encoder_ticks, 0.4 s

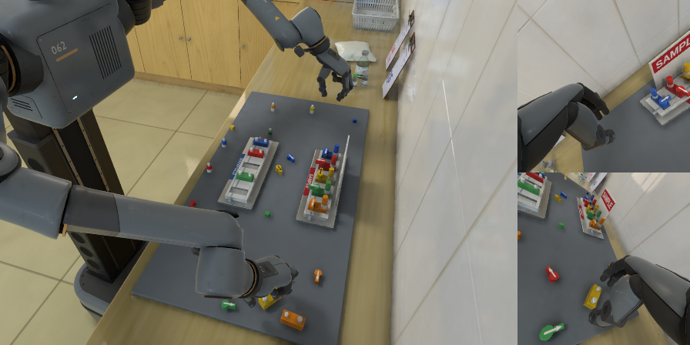R joints 75 57 -94 77 125 -33 -46, 654 -201 65, 1 1 -100, 52 86 1, 60, tips 17 9 123, 27 85 125, 6 85 125, -13 40 66. L joints 63 94 -84 106 63 -36 51, 607 425 175, 0 0 -100, -100 -9 0, 30, tips 17 -24 123, 26 -70 125, 6 -70 125, -13 -40 67. Torso joints 699. Base. Camera 786 -546 755, -29 66 -69, 92 40 0
2897,2699,981,2926,3471,1678,1528,60,17,9,123,27,85,125,6,85,125,-13,40,66,2768,3117,1094,3259,2767,1639,2634,30,17,-24,123,26,-70,125,6,-70,125,-13,-40,67,699,0,0,2048

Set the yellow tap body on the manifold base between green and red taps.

2896,2694,980,2923,3467,1682,1530,60,17,8,123,27,85,125,6,85,125,-13,40,66,2768,3117,1094,3259,2768,1639,2633,30,17,-23,123,26,-70,125,6,-70,124,-13,-40,68,699,0,0,2048
